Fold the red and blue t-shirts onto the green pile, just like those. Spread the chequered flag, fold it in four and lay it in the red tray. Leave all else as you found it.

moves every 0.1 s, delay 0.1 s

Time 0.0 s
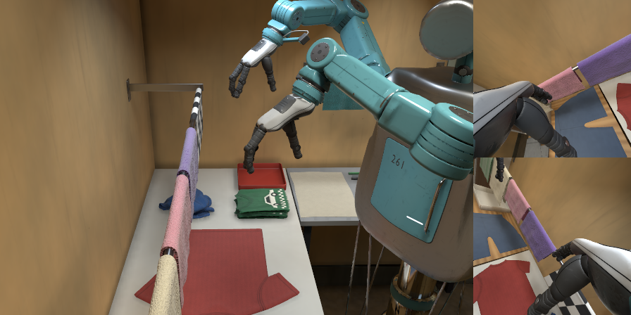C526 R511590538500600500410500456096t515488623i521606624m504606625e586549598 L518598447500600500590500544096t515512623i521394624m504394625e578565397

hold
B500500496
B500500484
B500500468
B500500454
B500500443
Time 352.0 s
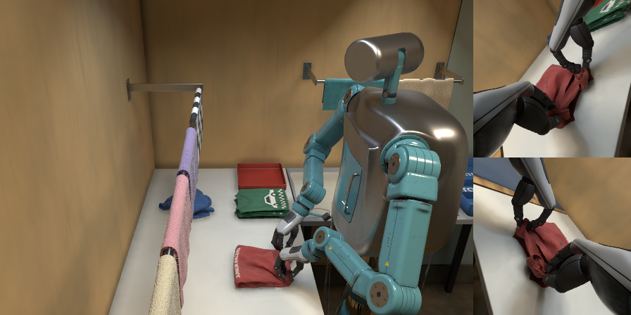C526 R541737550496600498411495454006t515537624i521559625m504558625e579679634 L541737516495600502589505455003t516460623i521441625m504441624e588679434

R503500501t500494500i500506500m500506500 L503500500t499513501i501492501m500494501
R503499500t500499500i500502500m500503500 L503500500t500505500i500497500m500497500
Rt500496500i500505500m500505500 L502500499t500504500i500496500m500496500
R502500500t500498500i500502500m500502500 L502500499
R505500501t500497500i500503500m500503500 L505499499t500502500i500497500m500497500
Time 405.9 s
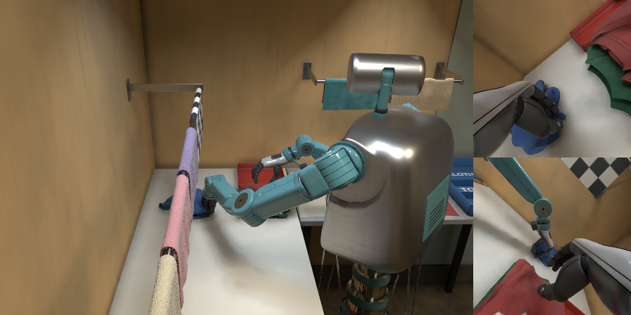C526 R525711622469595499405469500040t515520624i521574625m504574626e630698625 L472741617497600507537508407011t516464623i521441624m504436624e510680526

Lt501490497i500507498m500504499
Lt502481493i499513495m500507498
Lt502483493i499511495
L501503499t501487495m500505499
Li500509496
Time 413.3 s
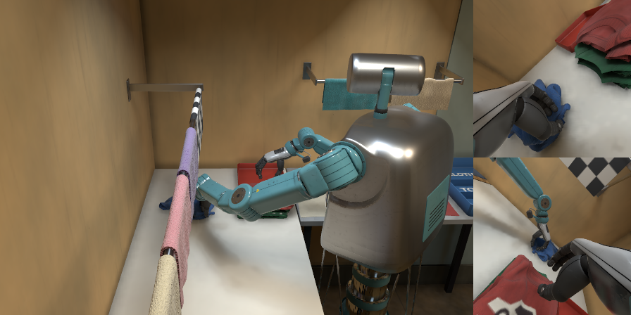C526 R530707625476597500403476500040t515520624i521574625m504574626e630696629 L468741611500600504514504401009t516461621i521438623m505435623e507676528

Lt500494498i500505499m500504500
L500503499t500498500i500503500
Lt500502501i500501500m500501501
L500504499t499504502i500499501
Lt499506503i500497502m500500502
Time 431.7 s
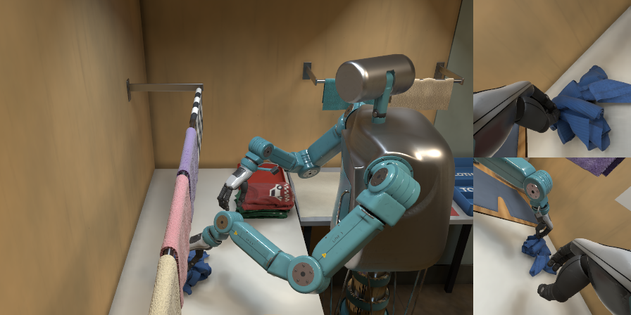C526 R495701562488599491422484439040t515520624i521574625m504574626e566692623 L462725510489599500599511496000t514452621i521447625m504448623e546687460

B500500518
hold
hold
B500500500
hold
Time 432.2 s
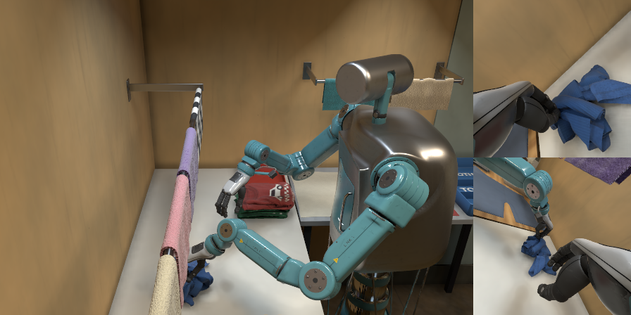C526 R494701554488599490426484435040t515520624i521574625m504574626e561692620 L464725501489599500599511502000t514452621i521447625m504448623e551687456

hold
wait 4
Lt503487494i499513494m500503499
L500501500t502497499i499506497m500499500
L500502500t501510503i500497500m500494502
L500503500t501513504i499495501
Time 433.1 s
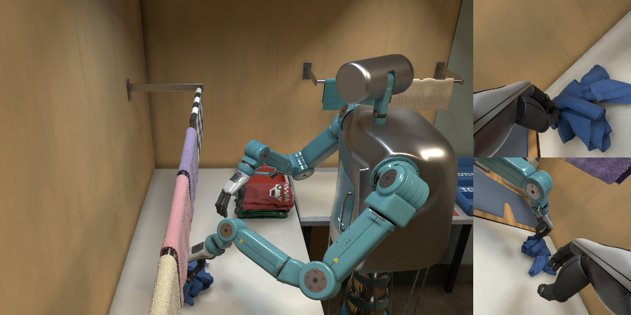C526 R494701554488599490426484435040t515520624i521574625m504574626e561692620 L464725501489599499599511503000t514452621i522447625m504448623e551687456

Lt501516503i500492501m500491502
L501502501t500507502i500496501m500497501
L501502501t500508500i500493500m500493500
L500503500t500502500i500498500m500499500
Lt500507500i500494500m500494500
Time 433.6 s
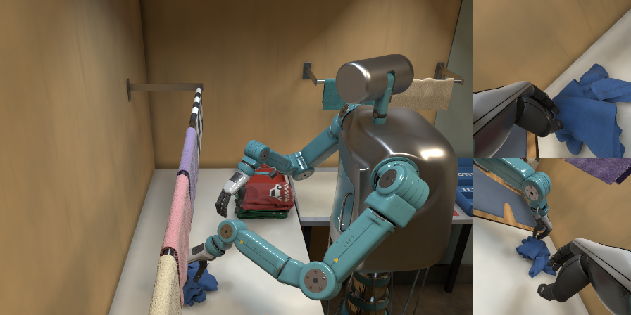C526 R494701554488599490426484435040t515520624i521574625m504574626e561692620 L465726501489599499599511503013t515467625i521439626m504439625e551687456

L500501500t500502500i500499500m500499500
L500498500500502500500t500505500i500495500m500495500
L500496501500504500500t500501500i500499500m500498500
L500491501500506500500t500504500i500496500m500495500
L500488501500509500500t500502500i500498500m500499500
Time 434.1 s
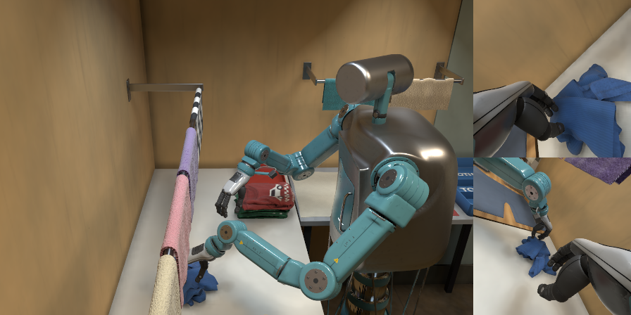C526 R494701554488599490426484435040t515520624i521574625m504574626e561692620 L464726501489599500599511500025t515473624i521433626m504433625e551687455

L500487501500512499500t500505500i500495500m500496500
L500487502500514499500t500502500i500498500m500499500
L501490503500515500500t500504500i500497500m500497500
L501493504501516500500t500502500
L501496504501516500500m500498500
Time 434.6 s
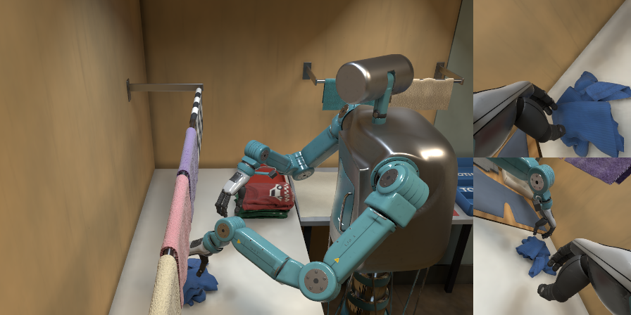C526 R494701554488599490426484435040t515520624i521574625m504574626e561692620 L465720502489599502597511479033t515477624i522429626m504429625e550683450

L501497504500516500500t500501500i500499500m500498500
L501497504500516500500m500499500
L501497505500516500500t501501500i500499500m500499500
L501498505500516499500
L501498506500516499500t500501500
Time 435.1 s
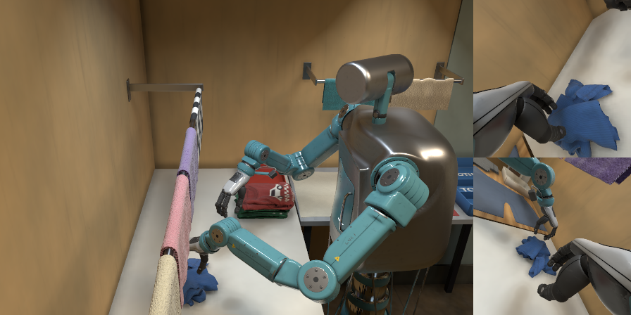C526 R494701554488599490426484435040t515520624i521574625m504574626e561692620 L465718505490599505587511451037t515479624i522427626m504427625e548680447

L502498506500516500500t500501500
L502499506501515500500
L502500505501513500500
L501500504500510500500t500501500i500499500m500499500
L501499503500507500500
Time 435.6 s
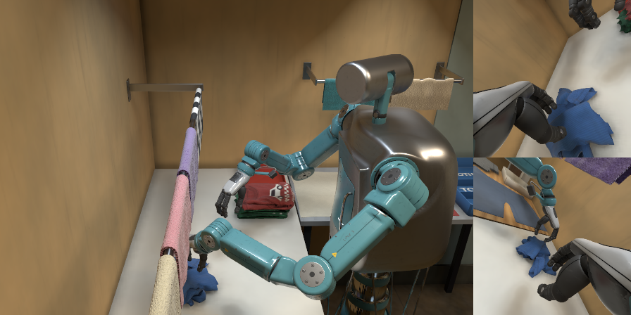C526 R494701554488599490426484435040t515520624i521574625m504574626e561692620 L466718508492599508570511430038t515480624i522427626m504426626e545676447

L501500503500505500500
L500500502500503500500
hold
L500500500
hold
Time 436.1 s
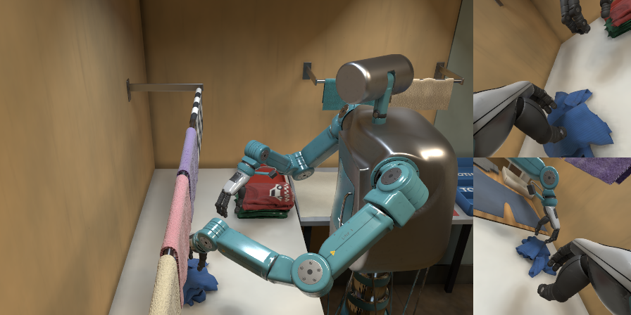C526 R494701554488599490426484435040t515520624i521574625m504574626e561692620 L467718509493599508564511424040t515481624i522426626m504425626e544675447

hold
R497501499 L501500497
R493503497501499500500 L502499495m500501500
R489506494501498499500 L503497493
R486508492501497499500m500499499 L505496491t500499500i499501500
R481511490501497499500 L507495487501501500500
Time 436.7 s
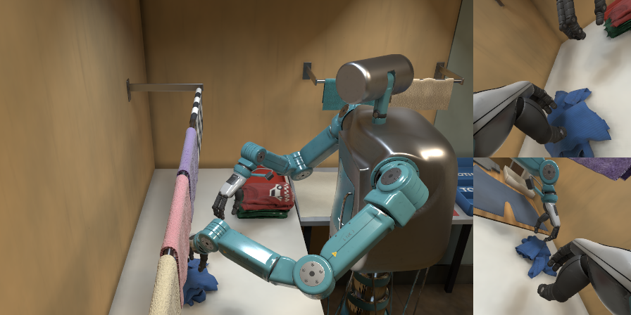C526 R491703553489599490427486433040t515520624i521574625m504574626e559692619 L468717507493599508564511424040t515481624i522426626m504426626e545675446

R478514489501497499500 L508494485i500502500m500501500
R477517488502496499500t500504500i500498500m500499500 L509494484501501501500i500501500
R478518487502496498500t500501500i500499500 L511494485
R479519487502496498500t500503500i500498500 L512495485501501500500
R480519488501496499500t500499500e486490487 L512496484t500499500
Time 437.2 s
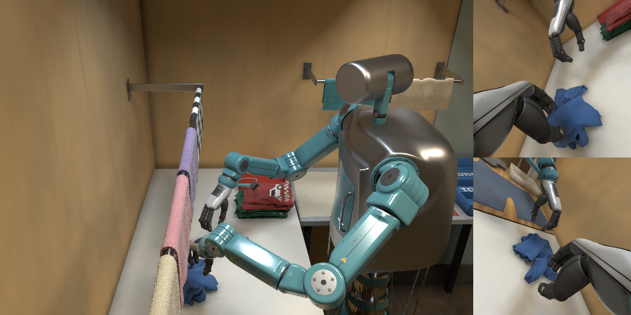C526 R479711547493600493431490428036t515522624i521573625m504573625e552688612 L472714499492599510563513423038t515480624i521427626m504427625e550675438

R482520488501496499500t500503500i500498500 L513498485501501500500
R483521489502496499500t500499500i500501500 L514498485
R484522488502495499500i500501500 L515500485501502501500
R485523488502495499500 L515500486501503501500
R487524489503496498500 L516500487501503500500e514494483
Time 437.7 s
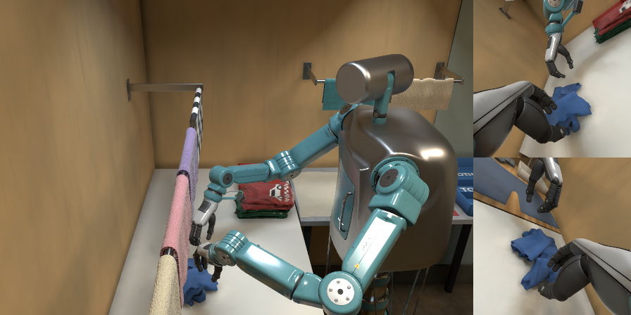C526 R470722541497600495438494422036t515522624i521572625m504572625e545683603 L480713491491599512561515422037t515479624i521427626m504427625e557674430

R489524490503496498500 L516500488501502500500
R491521492502497499500 L515501489501502501500
R493518493502497500500 L513500492501502501500
R495514495501498500500 L510500494
R497509497501499499500 L506500496501501500500
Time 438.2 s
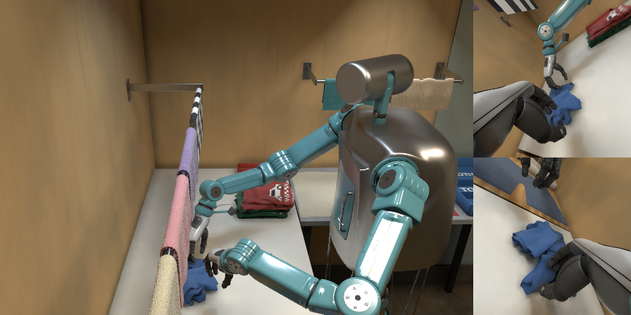C526 R465733536499600500443499418036t515521624i521572625m504572625e540677591 L487713486490599513558517420037t515479624i521427626m504427625e564672422

hold
R499501500
R500501500 L500500500
hold
hold
R500501500
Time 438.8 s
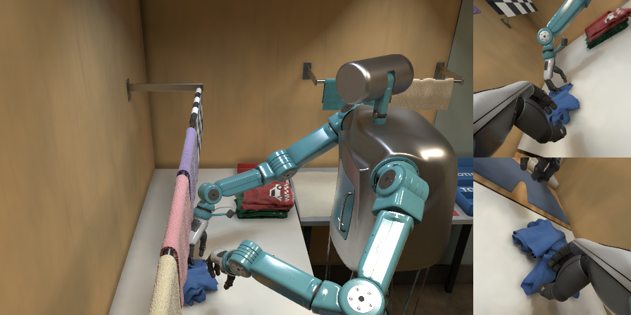C526 R465735536500600500443500418036t515521624i521572625m504572625e539675588 L488713485490598514557517420037t515479624i521427626m504427625e566672421

R500503500e499498502
R500505500e498498502
R500507501e499498500
R500506500e500499498
R500505499e500498497
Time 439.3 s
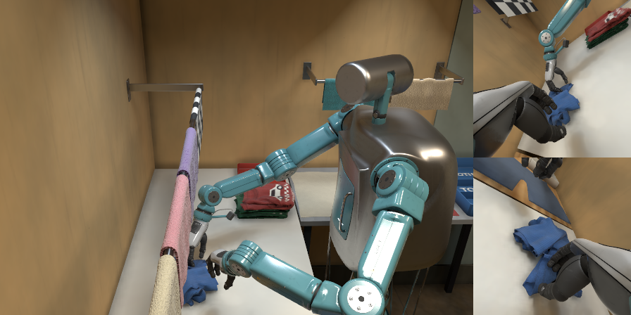C526 R465738536500600500443500418036t515521624i521572625m504572625e538675588 L488713485490599514557517420037t515479624i521427626m504427625e566672421

R500506499e500498497
R499506500500499501500e500498497
R500506500e500499497
R500506500e500498497
R500507500e499498496
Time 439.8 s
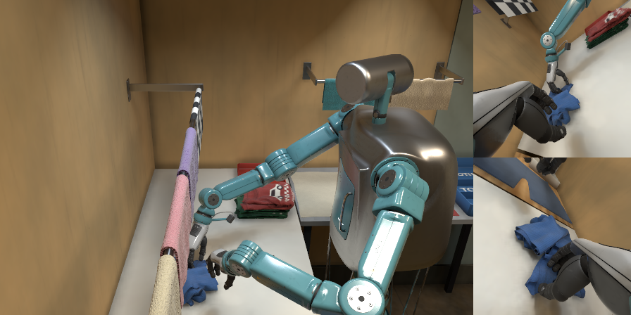C526 R465740536499600500444500417036t515521624i521572625m504572625e538674587 L488713485490599514557517420037t515479624i521427626m504427625e566672421

R500508500m499501501e499498496
R500499501e501501502
Re501502503
R501501501i501501501m500503502
Ri501501501m500502501
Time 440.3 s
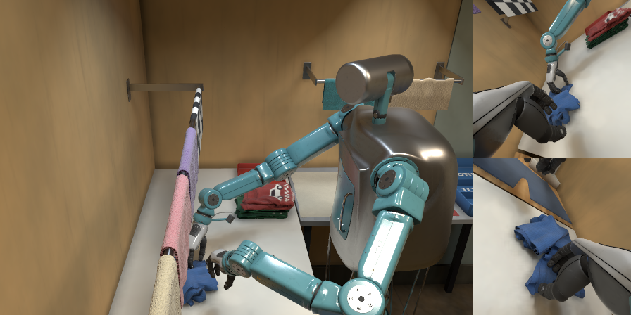C526 R464740536499600500444500417036t515521624i521572625m504572625e538674587 L488713485490599514557517420037t515479624i521427626m504427625e566672421

R501501500
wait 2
R501502500
R501503500
Rm500502500
R501503500i500498500m500499500
Rt500506499i499494498m500497499
Rt501514498i499489498m500495499
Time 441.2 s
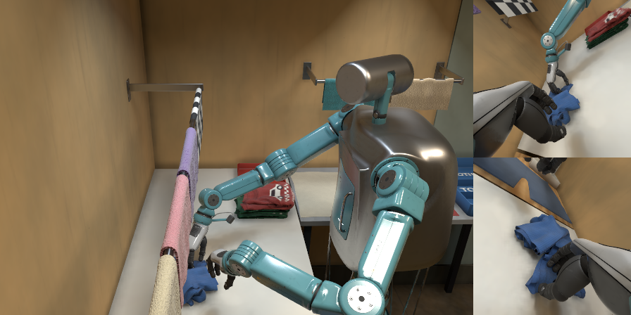C526 R464740535499600500444499417033t515522624i521570625m504571625e538674587 L488713485490599514557517420037t515479624i521427626m504427625e566672421

R501503501t501519496i499487497m500494499
Rt501513497m500495499
R501502500t500504499i500496499m500496500
R500502500t500497502i500501501
R500503500t499494502i501502501m500499501
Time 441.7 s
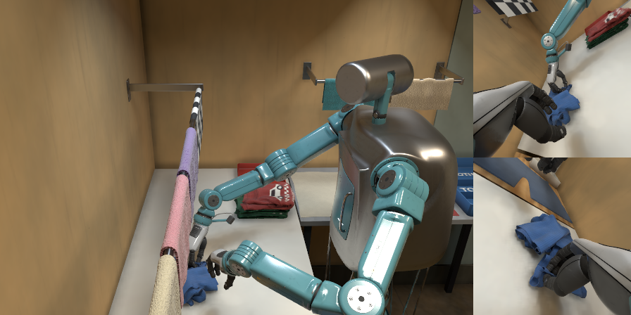C526 R465741536499600500444500417008t516538621i520558623m504564624e538674587 L488713485490599514557517420037t515479624i521427626m504427625e566672421

Rt499495502i500502501
Rt500496501m500499501
Rt500497501i500502501m500500501
R501503501
Rt500498501
hold
Ri500502501
R500504501t500498500i500503501m500502501
Rt500497500i500505501m500504501
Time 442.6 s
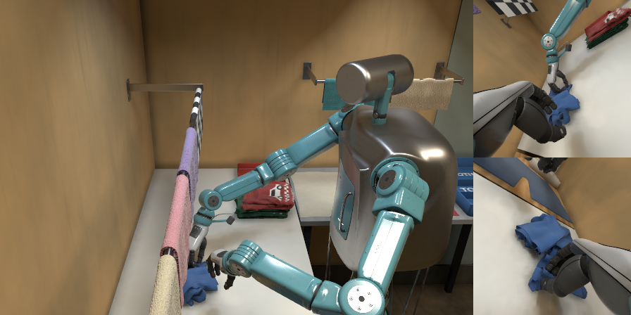C526 R464741535499600500444499417017t515530624i521561624m504563624e538674586 L488713485490599514557517420037t515479624i521427626m504427625e566672421

R501503501t500497500i500506501
Ri500507501m500505502
Ri501506501m500505502
Rt500503500i501500500m500502501
Rt500507499i500496499m500500501
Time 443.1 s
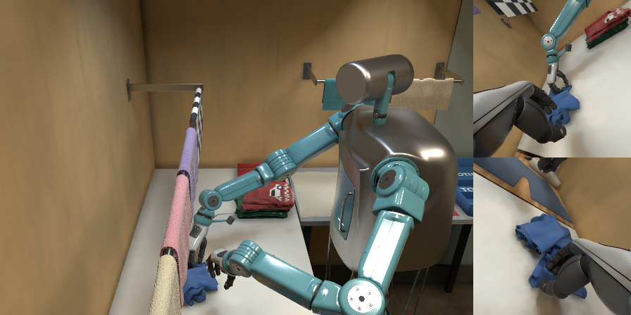C526 R464741535499600500444499417023t515527624i521565625m504565624e538674586 L488713485490599514557517420037t515479624i521427626m504427625e566672421

Rt501512498i500493499m500498500
Rt501512497i499493498m500498500
Rt501514495i499491497m500496499
Rt501511496i500492497m500496499
Rm500496499
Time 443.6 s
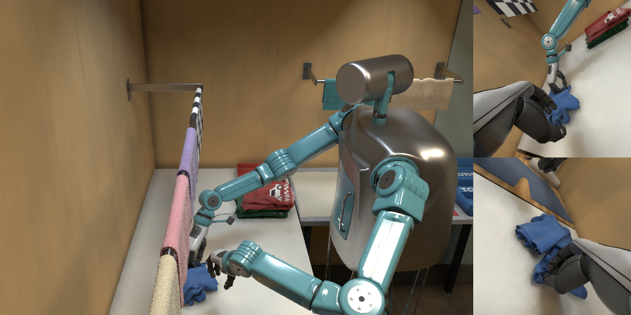C526 R464741535499600500444499417002t516542621i521557623m504561623e538674586 L488713485490599514557517420037t515479624i521427626m504427625e566672421

Rt501508497i500493498
R500503502m500497500
Rt500509497
Ri499492498m500497500
R501503501
Rt501510496i500491497m500497500
Rt501511496i500491497
R500504502m500497500
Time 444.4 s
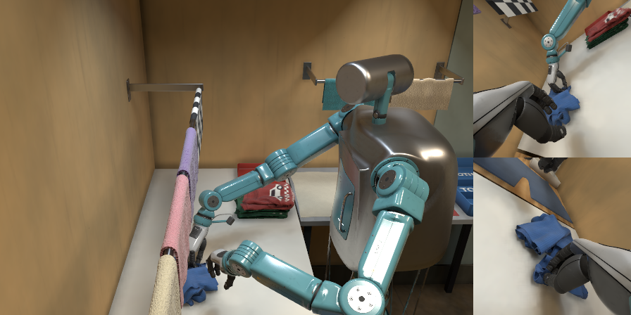C526 R464742535499600500444499417001t516541622i521556624m504558623e538673585 L488713485490599514557517420037t515479624i521427626m504427625e566672421

hold
Rt501512495i499491496m500497499
R501503502
hold
Ri500490497
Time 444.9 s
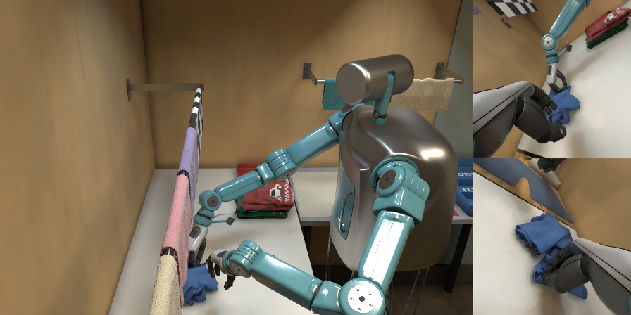C526 R464742535499600500444499417000t516541622i521556624m504557623e538673585 L488713485490599514557517420037t515479624i521427626m504427625e566672421

hold
hold
Rt501513495m501497499
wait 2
R501501502500501500500 L501500499
R502498503 L502500497
R504493503499501500500m500496499e501505517 L504500495
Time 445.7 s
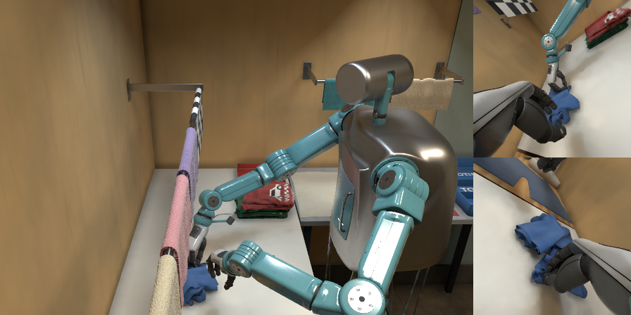C526 R465741536499600500443499418000t517541622i522555625m505557623e538674586 L488713485490599514557517420037t515479624i521427626m504427625e566672421

R506488503499501500500 L505500494500501500500
R507484504499502500500i498490496 L507500493
R508481504499502500500t500514495 L509500492500501500500
R509479504498502500500 L510500492500501500500
R511478503498503501500t501514495i500489496 L510500493500502500500
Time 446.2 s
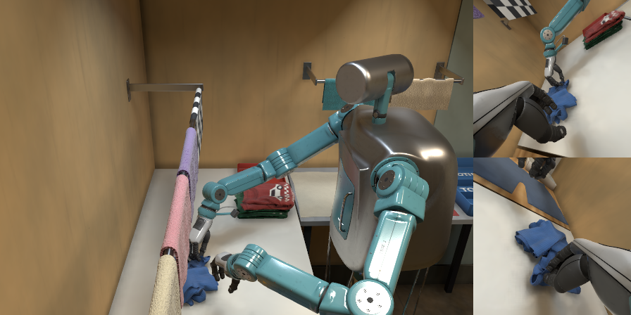C526 R468733537498600498440497420000t516541623i520556625m504556624e540678599 L492713481490598514556517419037t515479624i521427626m504427625e570669417

R512479503499504501500 L509500494
R513480503499503501500m500496499 L509500495501501500500
R514480503498503501500t501514494i499488495 L510501496501501500500
R515481504498503501500 L510500497501502501500
R515481504499504501500t501515494 L510500496
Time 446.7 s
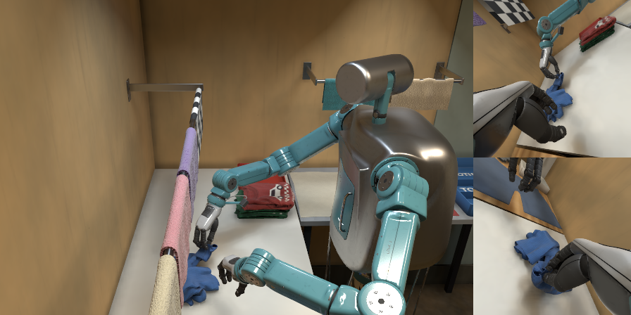C526 R475723539496600495436494423000t516541623i521556625m504556624e544681607 L497713479490598515554518418037t515479624i521427626m504427625e574668414

R516481503499504501500m500496498 L510500496
R516481502498503501500 L509500497500501500500
R516481503498503501500 L509500498501502500500
R517482502499504500500 L510500498
R517482502499504501500 L510501497500501500500
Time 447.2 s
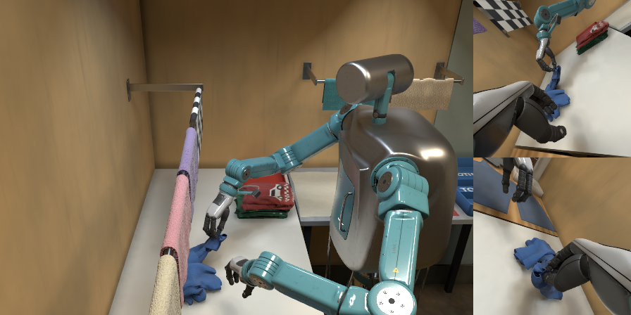C526 R483713540493600493431490428000t516541623i521556625m504555624e547683614 L502713477490598517552520417037t515479624i521427626m504427625e578665411

R517481501499503501500e503500510 L510500497500501500500
R517481502499503501500e502499510 L510500497501502500500
R516481501498503501500 L510500498
R515481501498503501500 L510500498501501501500
R515480501499503501500 L510500498501502501500
